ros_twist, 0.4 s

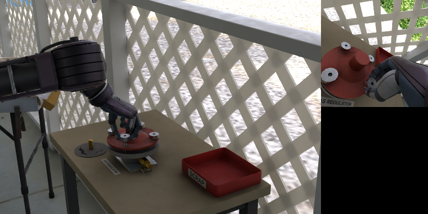R 457 -281 101, 0 0 -100, 76 -65 0, 19, tips 13 23 104, 20 53 105, 5 54 105, -9 36 47, -18 35 43. Base. Camera -300 -1114 613, 68 64 -36, 67 -74 -3

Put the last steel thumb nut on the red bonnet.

twist: {linear: {x: 0.001, y: 0.000, z: -0.026}, angular: {x: 0.00, y: 0.00, z: 0.00}}
gripper: {position: 0.004}
thumb: {thumb_x: 0.000, thumb_y: 0.000, thumb_z: 0.000}
index: {index_x: 0.000, index_y: 0.000, index_z: 0.000}
middle: {middle_x: 0.000, middle_y: 0.000, middle_z: 0.000}
ring: {ring_x: 0.000, ring_y: 0.000, ring_z: 0.000}
little: {little_x: 0.000, little_y: 0.000, little_z: 0.000}
cmd_vel: {linear: {x: 0.000, y: 0.000}, angular: {z: 0.000}}
